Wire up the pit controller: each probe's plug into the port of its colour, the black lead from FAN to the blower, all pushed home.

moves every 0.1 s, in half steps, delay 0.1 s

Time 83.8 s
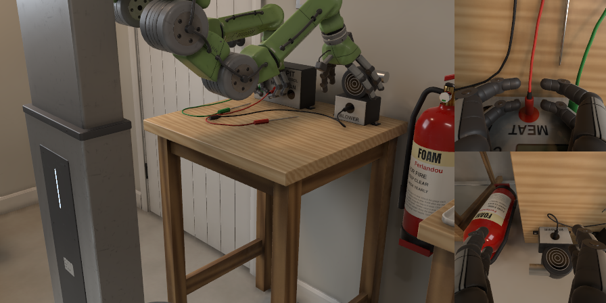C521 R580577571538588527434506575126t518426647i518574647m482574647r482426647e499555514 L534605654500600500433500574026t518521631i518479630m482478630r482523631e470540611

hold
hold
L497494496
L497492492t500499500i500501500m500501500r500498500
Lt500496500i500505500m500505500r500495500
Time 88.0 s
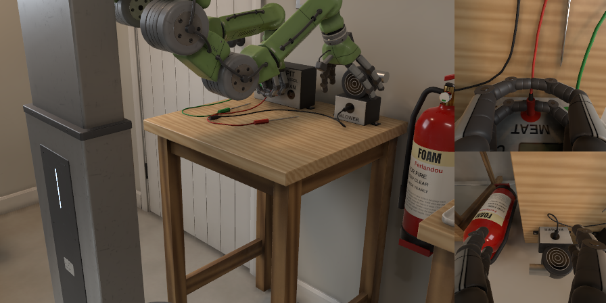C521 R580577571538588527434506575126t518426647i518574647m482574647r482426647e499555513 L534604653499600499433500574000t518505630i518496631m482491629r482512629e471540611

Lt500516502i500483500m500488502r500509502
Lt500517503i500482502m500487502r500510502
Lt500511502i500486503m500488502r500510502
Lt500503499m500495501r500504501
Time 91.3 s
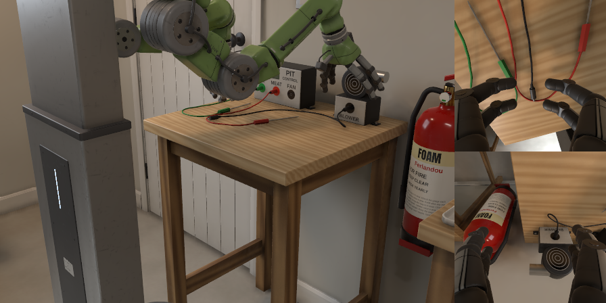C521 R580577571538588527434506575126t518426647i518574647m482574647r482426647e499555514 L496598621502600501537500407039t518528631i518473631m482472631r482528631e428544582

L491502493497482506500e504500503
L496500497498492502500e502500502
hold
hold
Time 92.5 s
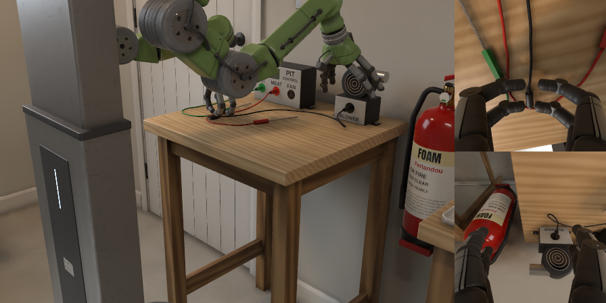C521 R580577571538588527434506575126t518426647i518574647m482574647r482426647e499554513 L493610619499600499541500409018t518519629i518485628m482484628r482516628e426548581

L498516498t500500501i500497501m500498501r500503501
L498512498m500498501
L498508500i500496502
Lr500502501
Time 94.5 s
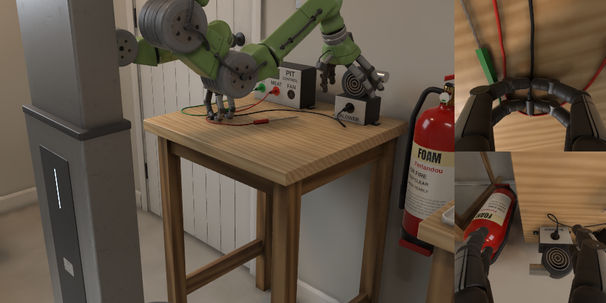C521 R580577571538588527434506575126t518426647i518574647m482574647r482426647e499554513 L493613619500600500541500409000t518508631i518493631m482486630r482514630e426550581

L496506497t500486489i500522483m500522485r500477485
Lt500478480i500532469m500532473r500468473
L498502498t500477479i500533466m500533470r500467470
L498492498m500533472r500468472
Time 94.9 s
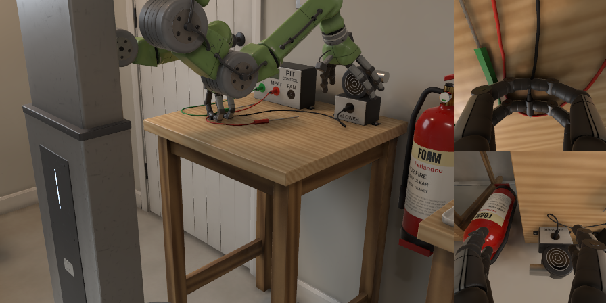C521 R580577571538588527434506575126t518426647i518574647m482574647r482426647e499554513 L493613619500600500541500409000t518506629i518496629m482489628r482511628e426550581

L497480496500502500500t500478481i500532469
L498464498
L502452500500508498500
L512456502503526496500t501479482r500467472
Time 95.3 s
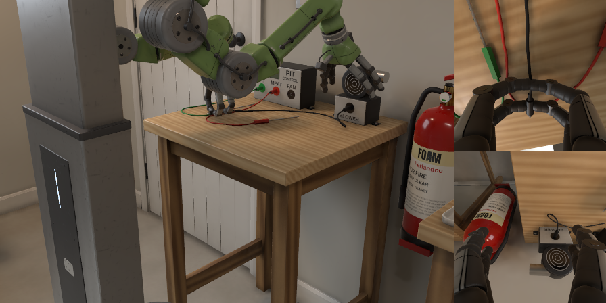C521 R580577571538588527434506575126t518426647i518574647m482574647r482426647e499554513 L493608619500600500540500408000t518505628i518496628m482489628r482511628e426548581

L521466505507548491500
L527472508511564489500
L531478508513572488500t499478481
L533482508515574490500
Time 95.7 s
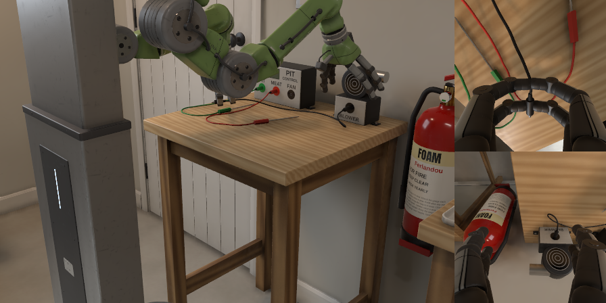C521 R580577571538588527434506575126t518426647i518574647m482574647r482426647e499554513 L498600620508600505502504400000t520505629i518495628m482490628r482511628e426548581

L534484510517576490500
L533488508519576491500
L533488508520576495500
L536490509520576499500
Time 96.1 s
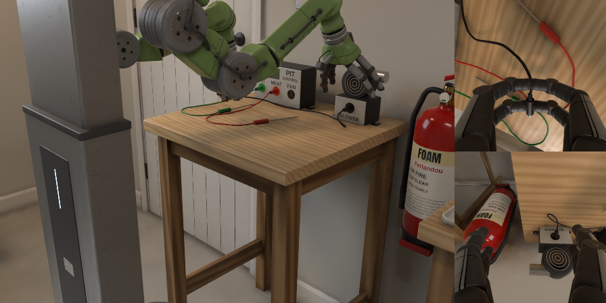C521 R580577571538588527434506575126t518426647i518574647m482574647r482426647e499554513 L506598622519598510449518416000t518505629i518496629m482490628r482511628e427551581

L536494511519578504500
L538498513517578508500
L542500515515576510500
L545504516512576515500
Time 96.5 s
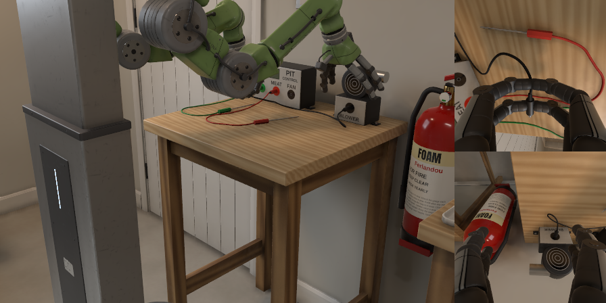C521 R580577571538588527434506575126t518426647i518574647m482574647r482426647e499554513 L515597625521597511411523461000t518506629i518496629m482490628r482511628e433552584

L545508518508576517500
L547510518505576520500
L547512520503576520500
L547512520500576518500
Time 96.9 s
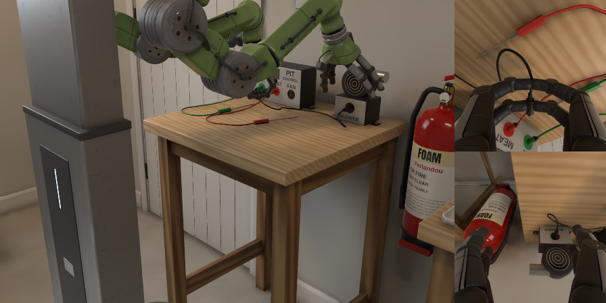C521 R580577571538588527434506575126t518426647i518574647m482574647r482426647e499554513 L525599629512599506402511517000t518506630i518495629m482489628r482511628e447550591

L547512520498574518500
L543512521498564514500
L539510521497552508500
L529508520499536504500t501477479
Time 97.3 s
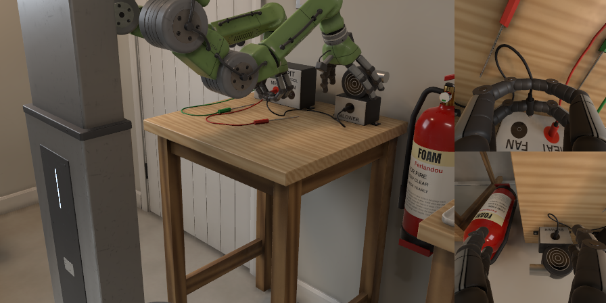C521 R580577571538588527434506575126t518426647i518574647m482574647r482426647e499554513 L535602634501600500423500564000t518506630i518495629m482489628r482511628e464544599

L520506517500522500500
L509504509500510498500t500477479
hold
hold
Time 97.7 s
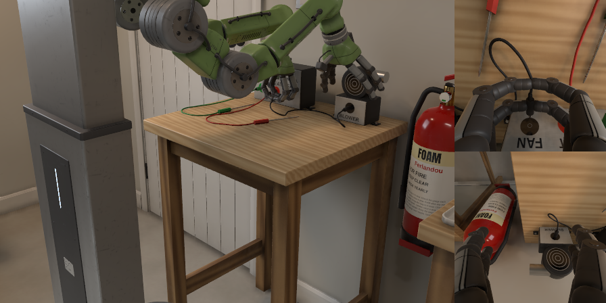C521 R580577571538588527434506575126t518426647i518574647m482574647r482426647e499554513 L540604637500600499433500574000t519506630i518496629m482490628r482511628e470541603

hold
hold
L505498505502502500500
L510496511
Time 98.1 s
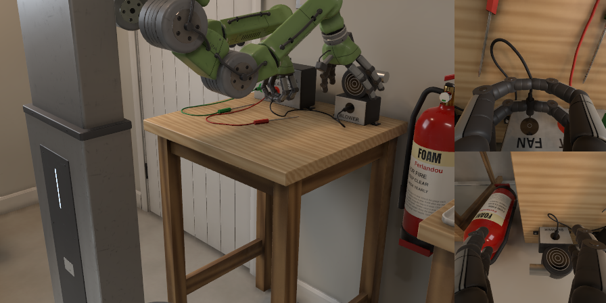C521 R580577571538588527434506575126t518426647i518574647m482574647r482426647e499554513 L540604637500600500433500574000t519506630i518496629m482490628r482511628e470541602

L512496513500502500500
L511498511
L511496511
L510498511
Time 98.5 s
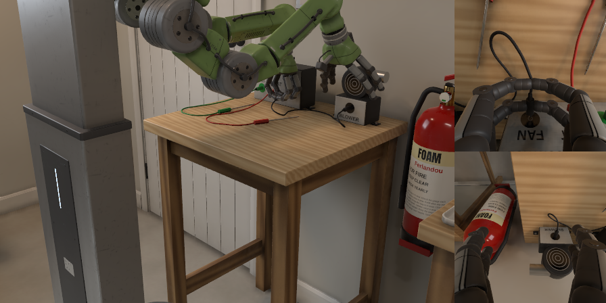C521 R580577571538588527434506575126t518426647i518574647m482574647r482426647e499554513 L543604640500600500434500575000t519506630i518496629m482490628r482511628e473539604

L510498513
L512494515
L516494514
L518494516
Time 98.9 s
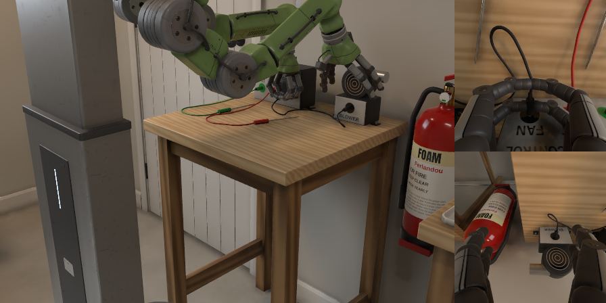C521 R579576570539588527434506575126t518426647i518574647m482574647r482426647e499554513 L544604641500600500434500575000t518506630i518496629m482490628r482511628e476536606

L512496513
hold
hold
hold
L507496507
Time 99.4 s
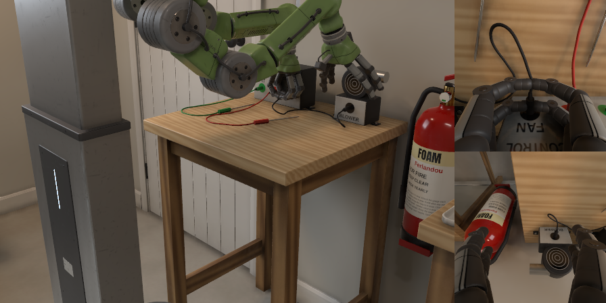C521 R579576570539588527434506575126t518426647i518574647m482574647r482426647e499554513 L545604642500600500434500575000t518506630i518496629m482490628r482511628e478535607

Re500498500 L503496504e500506500
L500498500e498506498
L497498496e498504498
L496498497e500500500
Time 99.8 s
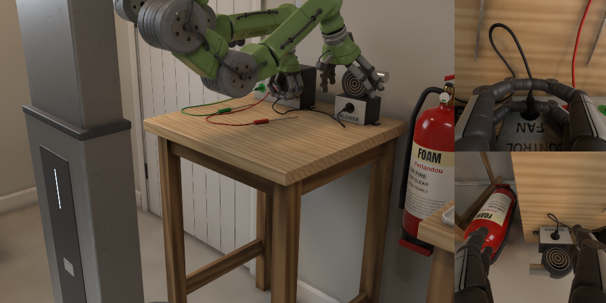C521 R580577571538588527434506575126t518426647i518574647m482574647r482426647e499553513 L545604642500600500434500575000t518506630i518496629m482490628r482511628e476537606

Le502498502
hold
hold
hold
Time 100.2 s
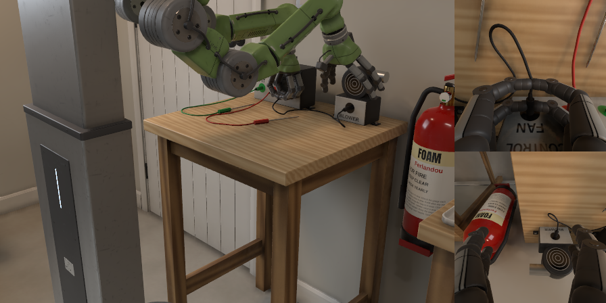C521 R580577571538588527434506575126t518426647i518574647m482574647r482426647e498553513 L545604642500600500434500575000t518506630i518496629m482490628r482511628e476537606

hold
Lt500480481i500529473m500530476r500470475
Lt500492491i500514488m500516489r500483489
Lt500509499i500492500m500497500r500503500
Lt500515501i500483502m500489502r500510502
Lt500516502i500480503m500487502r500511502
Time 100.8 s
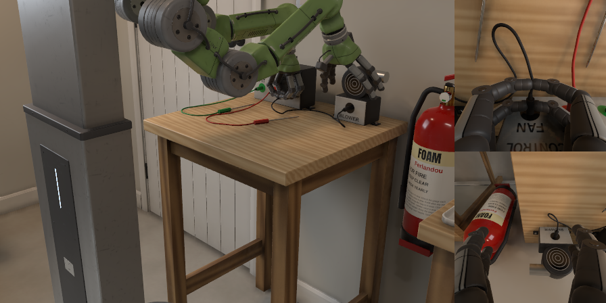C521 R580577571538588527434506575126t518426647i518574647m482574647r482426647e498553513 L545603641500600500434500575000t518508629i518495628m482489629r482512629e476537606

Lt500510501i500487502m500489502r500510502
Lt500502500i500495501m500496501r500504501
hold
L498498500500500500500i500501500m500502500r500499500
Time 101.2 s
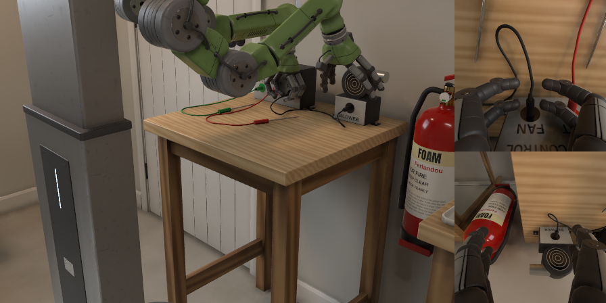C521 R580577571538588527434506575126t518426647i518574647m482574647r482426647e498553513 L545604641500600500434500575029t518523631i518478631m482477631r482523631e476537606

hold
L496492497m500501500
L491482493
L483470490
L472458488502500500500
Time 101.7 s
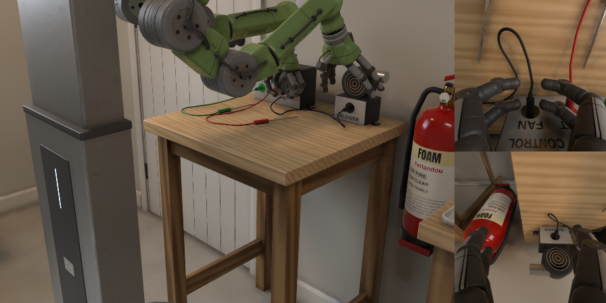C521 R580577571538588527434506575126t518426647i518574647m482574647r482426647e498553513 L544601641500600500434500575028t518522631i518478631m482479631r482522631e475537606

L459452497505500495500t500506500i500494500m500494500r500506500
L441458514511500490500t500511501i500489501m500488501r500511501
Re502498502 L427464530515500488500t500513506i500484509m500484509r500516509e429544483
Re504506503 L420466539516500486500t500514513i500486514m500486514r500514514e463526493
